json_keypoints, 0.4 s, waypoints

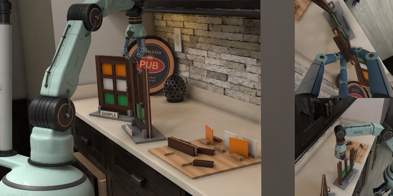R 526 88 323, -1 0 -100, 8 100 0, 11, tips 0 -8 143, 22 12 146, -7 3 142. Base. Camera -1045 -1320 615, 74 64 -22, 65 -76 -5
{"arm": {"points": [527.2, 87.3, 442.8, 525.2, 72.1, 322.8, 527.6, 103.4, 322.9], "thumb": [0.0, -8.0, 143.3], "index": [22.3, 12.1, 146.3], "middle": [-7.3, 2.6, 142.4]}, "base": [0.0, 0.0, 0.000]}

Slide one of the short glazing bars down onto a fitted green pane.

{"arm": {"points": [538.7, 91.4, 439.9, 528.5, 78.3, 320.6, 529.3, 98.3, 320.0], "thumb": [0.0, -3.0, 141.2], "index": [5.5, 2.4, 137.8], "middle": [-0.5, 2.6, 139.4]}, "base": [0.0, 0.8, 0.000]}
